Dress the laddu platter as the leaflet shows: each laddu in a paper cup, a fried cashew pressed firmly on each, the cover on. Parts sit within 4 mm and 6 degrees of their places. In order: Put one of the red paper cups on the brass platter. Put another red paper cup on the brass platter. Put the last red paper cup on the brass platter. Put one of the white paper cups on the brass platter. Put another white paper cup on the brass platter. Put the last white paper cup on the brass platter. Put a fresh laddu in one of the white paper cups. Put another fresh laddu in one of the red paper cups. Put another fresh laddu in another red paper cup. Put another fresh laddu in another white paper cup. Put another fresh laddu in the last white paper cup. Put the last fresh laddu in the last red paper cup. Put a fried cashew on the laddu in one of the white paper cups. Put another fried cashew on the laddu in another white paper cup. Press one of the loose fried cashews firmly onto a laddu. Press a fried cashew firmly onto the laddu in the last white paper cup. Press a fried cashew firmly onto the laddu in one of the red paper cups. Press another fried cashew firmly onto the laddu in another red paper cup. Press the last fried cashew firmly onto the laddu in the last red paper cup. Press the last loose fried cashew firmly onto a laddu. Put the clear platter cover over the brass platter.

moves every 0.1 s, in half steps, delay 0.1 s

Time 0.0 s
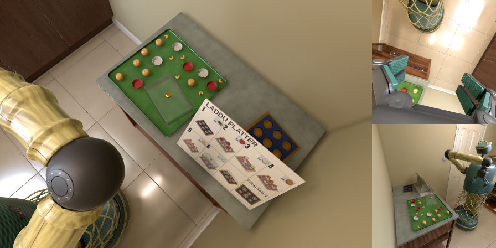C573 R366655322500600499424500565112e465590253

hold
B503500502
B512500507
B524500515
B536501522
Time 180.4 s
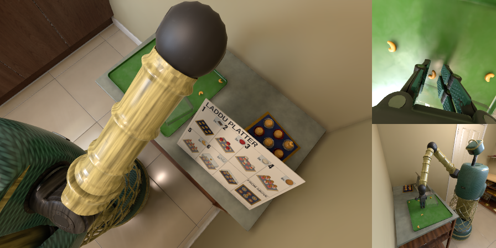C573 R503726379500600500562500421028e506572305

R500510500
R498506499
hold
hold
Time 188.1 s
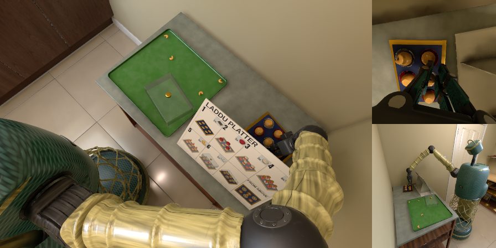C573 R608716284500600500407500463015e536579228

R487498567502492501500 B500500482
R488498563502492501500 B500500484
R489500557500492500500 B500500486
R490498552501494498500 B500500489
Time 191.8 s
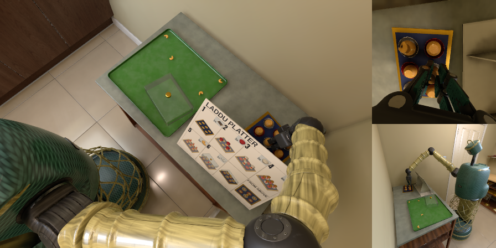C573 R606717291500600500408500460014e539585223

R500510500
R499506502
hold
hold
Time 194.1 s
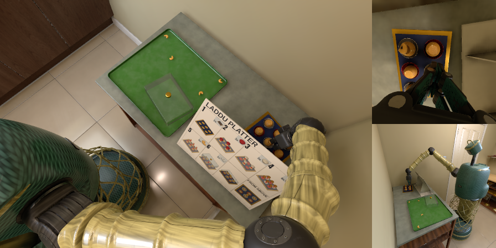C573 R606716291500600500408500461000e539585223

R499510502
R499518502
R498518499
R498514499
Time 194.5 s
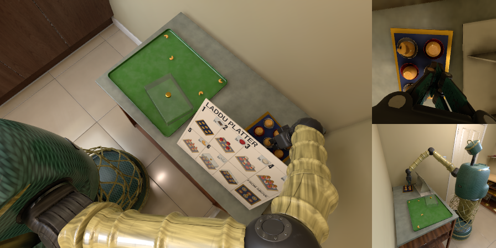C573 R606719291500600500408500461000e540586224

R498512499
R500514500
hold
hold
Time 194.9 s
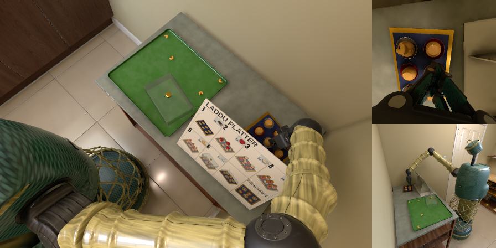C573 R606719291500600501408500461000e540587224

R499504497
R499494497
R498486499
R497476501
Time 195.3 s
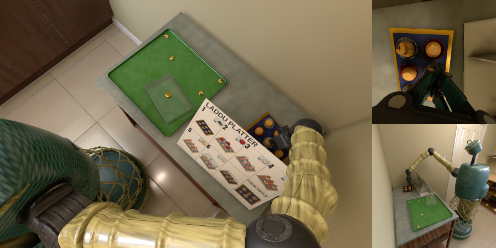C573 R606718291500600501408500461000e540586223

R497462501
R497456501
R498462499
R500474500
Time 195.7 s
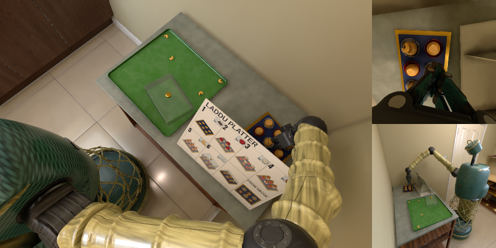C573 R606712291500600500408500461000e537583221

R500486500
hold
hold
hold
R499498502
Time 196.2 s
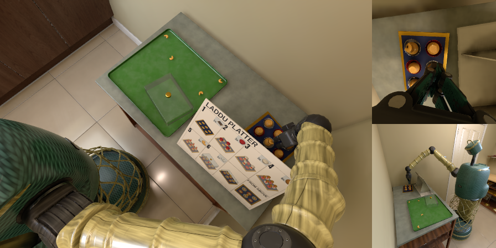C573 R606708291500600500408500461000e536582220

hold
R497498503
hold
hold
hold
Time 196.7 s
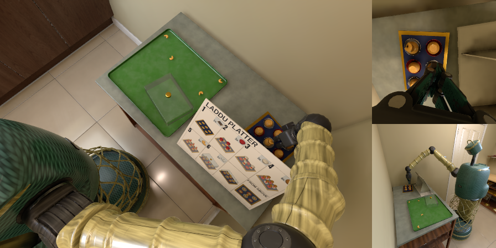C573 R606708291500600500408500461000e536581221

Re494492515
Re487480536
Re482474549
Re480476552
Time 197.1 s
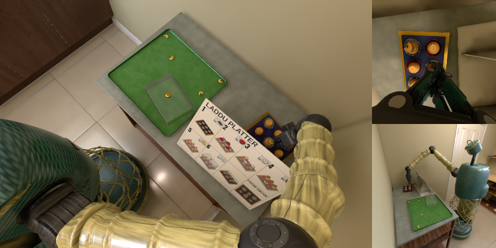C573 R606708291500600500408500461000e534578227

Re478478553
R500500500e478480553
Re482484547
hold
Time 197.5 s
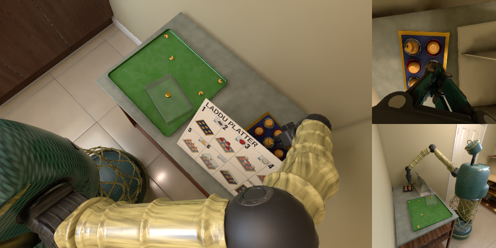C573 R606708291500600500408500461000e531575235

hold
hold
hold
hold
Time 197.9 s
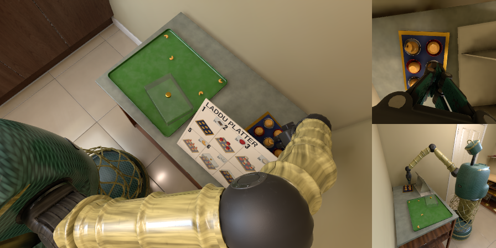C573 R606708291500600500408500461000e529574238

R498486499
R500476500500498500500e497494481
R506474500500492500500e503502471
R513482499500484500500e513512464
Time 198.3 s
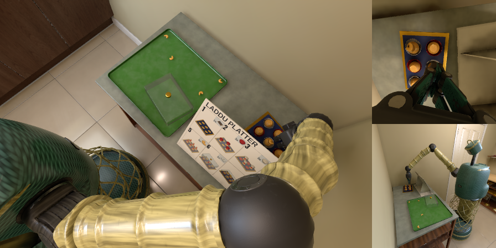C573 R606706291500600500408500460000e529573237

R514490497500476500500e520520457
R513494499500468500500e525528445
R511496500500466500500e528534443
R511498500501464498500e527534446
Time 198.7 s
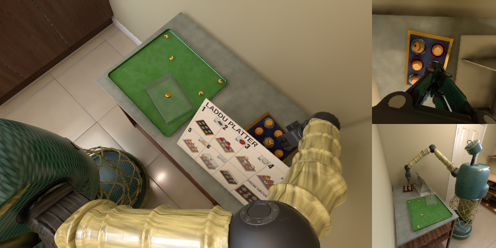C573 R609703291499600500416500445000e533577227

R511498500501464498500e521528461
R512498498500464500500e515524474
R511496500500464500500e512520481
R509498499498464499500e511518483
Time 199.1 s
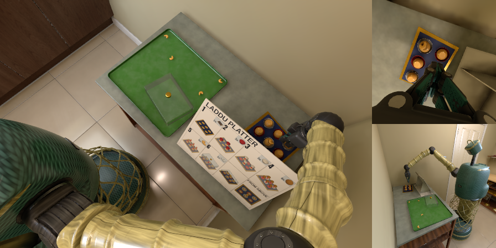C573 R612703291500600500434500425000e537583219

R509500499500464500500e511518485
R511500500500464500500e511518485
R511498500501466498500
R511498500501466498534
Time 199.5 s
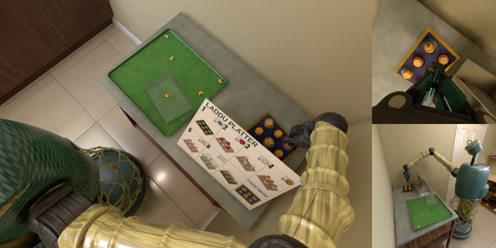C573 R614703291499600500457500410000e540587215

R511498500500464500500
R512500498500464500500
R511502500500464500500
R509502499498464499500
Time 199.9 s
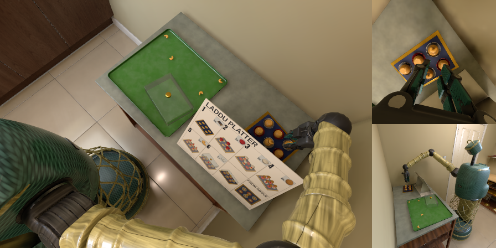C573 R617703291500600500482500402034e542591212

R509502499500464500500
R511502500501464498500
R512504498501466498500
R511508500500466500500
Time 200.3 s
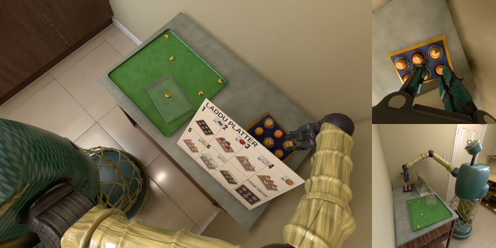C573 R620703290500600500510500400034e545596210

R511514500500466500500
R513518499500468500500
R513530499500478500500
R509542499501490498500
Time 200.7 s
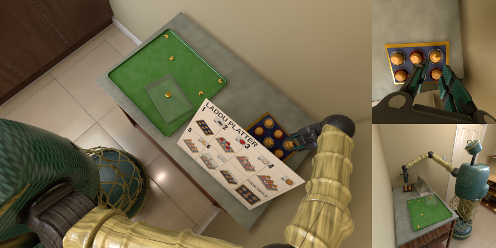C573 R623706290499600500534500406034e547601209

R504538502
R499522502
R497510501
R497506501
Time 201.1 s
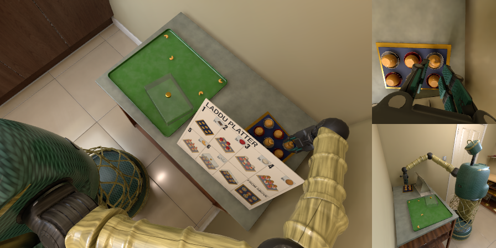C573 R624714290500600500538500408034e549605211

hold
hold
hold
hold
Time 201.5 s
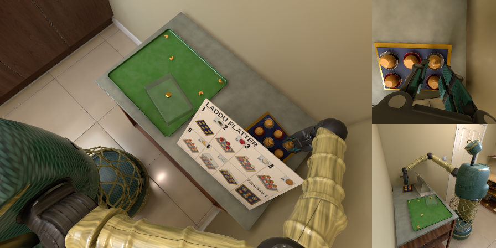C573 R624715290500600500538500408034e549605211

hold
R503506503498502499500
R508512508e503504523
R506518507500502500500e503506519
R501518503
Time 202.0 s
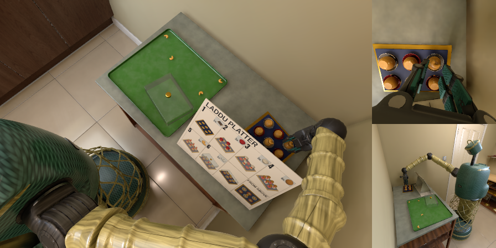C573 R625717291500600500537500407034e550606213

R498512499
R497506501
hold
hold
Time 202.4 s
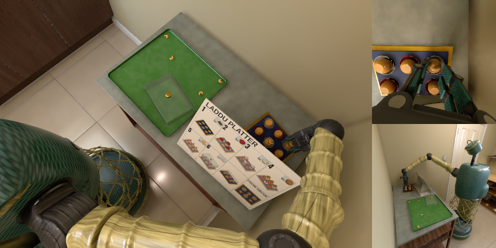C573 R625720291500600500537500407034e550607214

R500498500
hold
hold
hold
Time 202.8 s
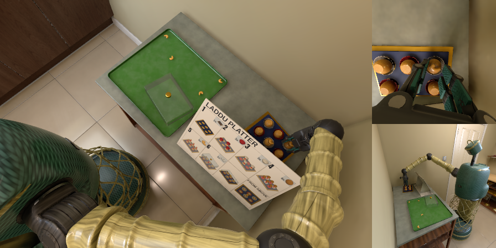C573 R625720291500600500537500407034e550607214

R497498501500500500482
hold
hold
hold
hold
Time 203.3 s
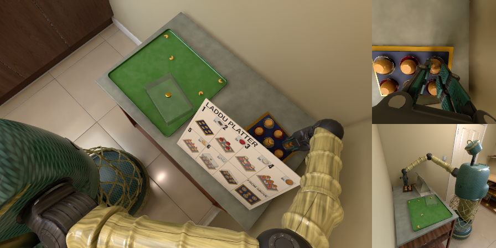C573 R625720291500600500537500407022e550607214

hold
R498496499500500500493
R498494499500500500504
R498492499
R499494502
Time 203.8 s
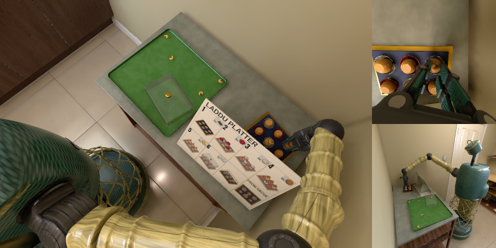C573 R625719291500600500537500407022e550607214

R499494502
hold
hold
hold
hold
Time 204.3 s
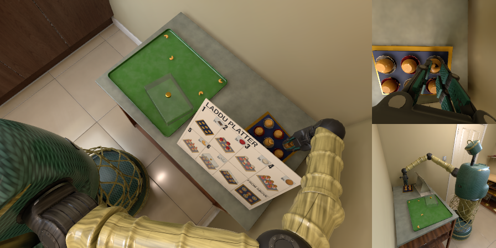C573 R625719291500600500537500407022e550606214

hold
R498500499
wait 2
R497498501
hold
R497496501
R498492499
R498488499
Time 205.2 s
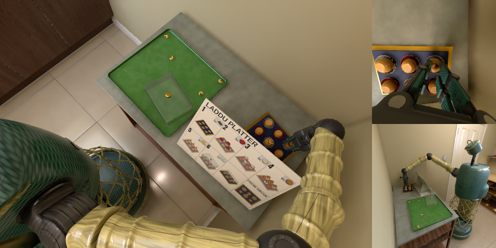C573 R625719291500600500537500407022e550606214

R498486499
R497488501
R499490502
R499492502
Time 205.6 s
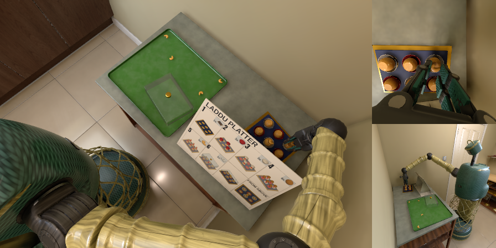C573 R625716291500600500537500407022e549606213

hold
hold
hold
R496504500
R496510500500502500500
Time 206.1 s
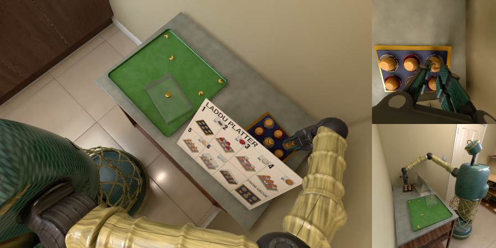C573 R625716291500600500537500407022e549605213

R496514500
R497514501
R498510499
R500504500
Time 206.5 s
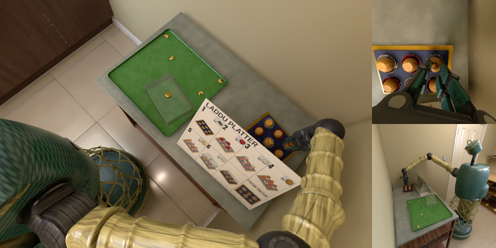C573 R624718291500600500536500407022e550606213

hold
hold
R497498501500500500512
hold
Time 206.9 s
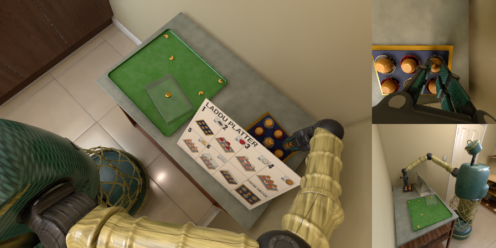C573 R625719291500600500536500407022e550607213

hold
hold
hold
R500486500
R497474501
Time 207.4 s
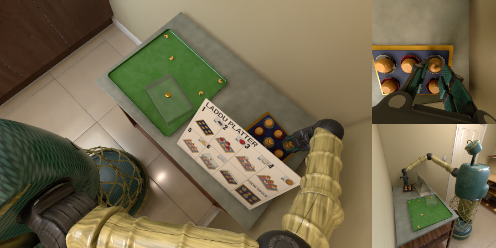C573 R625719291500600500536500407034e550606213

R496478500
R494490500
R496498500
hold
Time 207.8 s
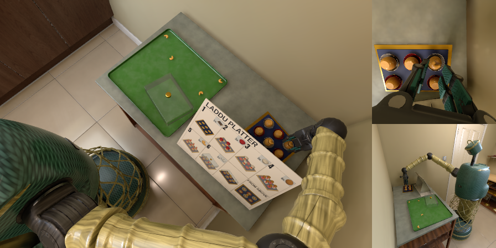C573 R624716291500600500536500407034e549605212

hold
R497496501498500499466
hold
hold
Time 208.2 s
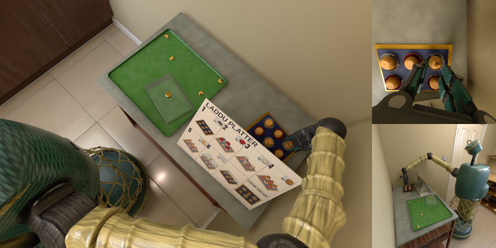C573 R624716291500600499536500407022e549605213

hold
R500500500
R500510500
R497518501
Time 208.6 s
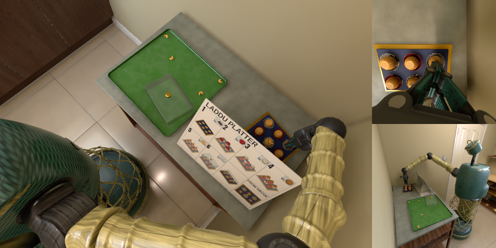C573 R624716291500600499536499407000e549605213

R497518501
R500514500
R498512499
R500514500
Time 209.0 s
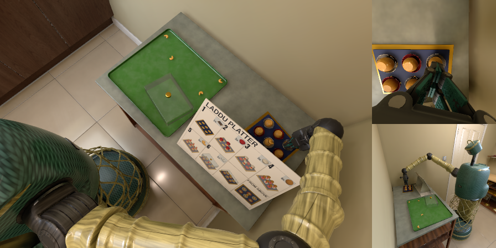C573 R624718291500600499536499407000e550606214

hold
hold
R500504500
R498492499
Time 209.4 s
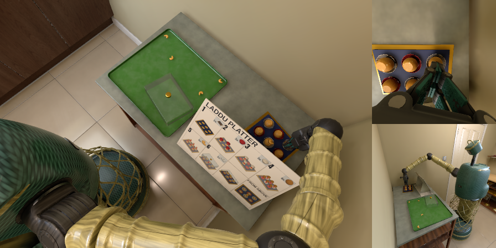C573 R624719291501600500536499407000e550606213

R498480499
R495468502
R476458516
R454456533500504500534e483460504
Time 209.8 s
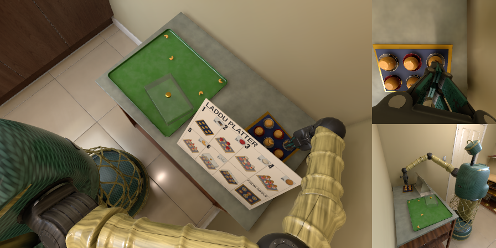C573 R624715291500600499536500407000e549605212

R430464549500512500500e478450517
R414474559500520500500e476448527
R406484563500526500500e475450535
R406490563502530501500e474452541
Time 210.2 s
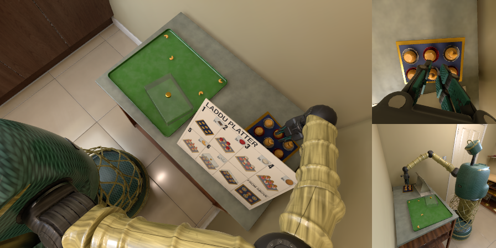C573 R610708300500600500528499404032e545595215

R406494563501532503500
R408496563499534502500
R408498565500534500500
R408500565502532501500
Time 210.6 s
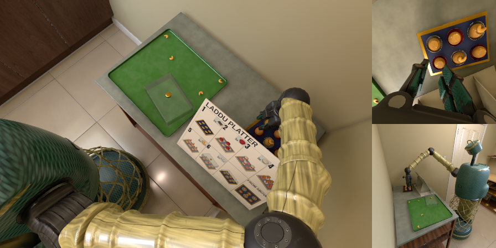C573 R590707314500600500504500400034e538585226

R406498563501532503500
R409498562501532503500e460460570
R408498563502532501500e456460575
R406498565500532500500
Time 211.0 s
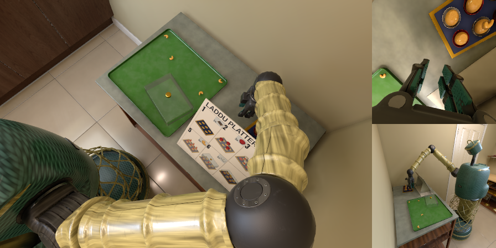C573 R571707327500600500480500402034e531576240

R406500565500532500500
R408504563502534501500e463482563
R408506563501532503500e473492554
R409510562501530503500e471494559
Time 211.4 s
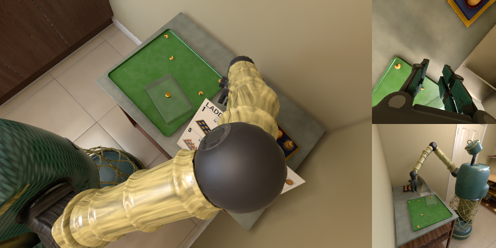C573 R551707341501600500457500410034e521569256

R412520561500526500500e480506557
R418528557500518500500
R439536542
R463542526
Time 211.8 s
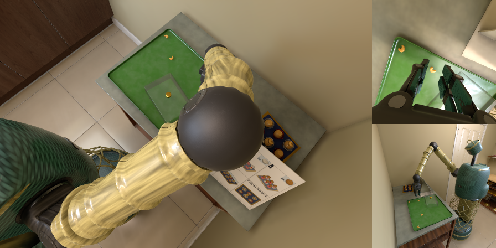C573 R532711354501600499440500420034e515569269

R485536511502500501500
R497526503
R500514500
R500506500
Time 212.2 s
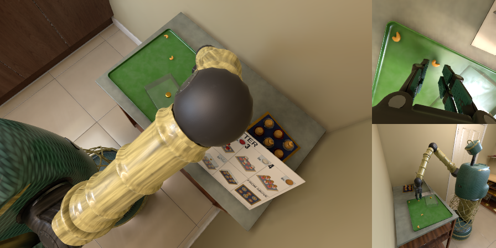C573 R527719357500600500440500420034e514573276

hold
hold
hold
hold
R498510499500502500500
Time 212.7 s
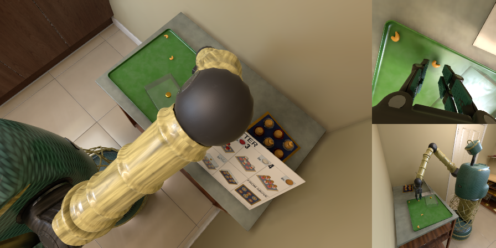C573 R527720357500600500440500420034e514573276

R496520500
R496530500500502500500
R496532500500502500500
R496528500500502500500
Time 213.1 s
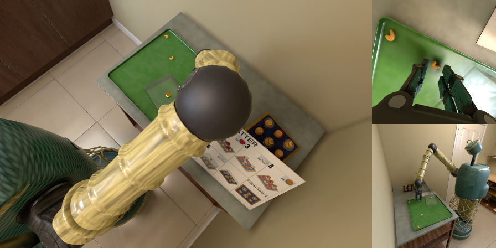C573 R526725357500600500439500421034e515575279

R497518501
R497510501
R498506499
hold
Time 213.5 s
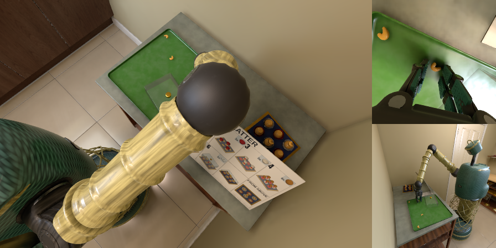C573 R526728357500600500438500422034e515577281

hold
hold
R500500500500500500482
hold
hold
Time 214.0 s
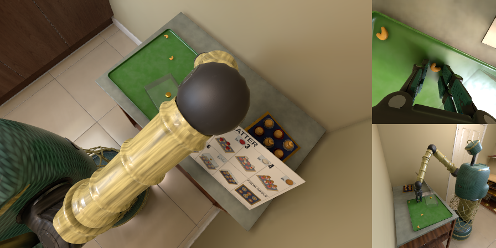C573 R526729357500600500438500422025e515577282

hold
R499494502
R499482502500500500493
R503460497500500500504
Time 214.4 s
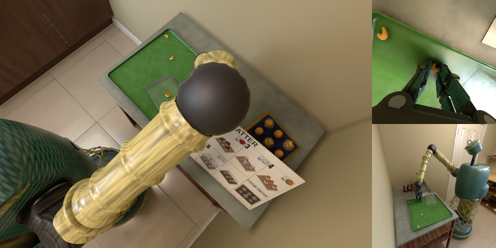C573 R526728357500600500438500421022e515577281

R513436490
R534426482500496500500
R557432468500486500500
R573448461499476502500
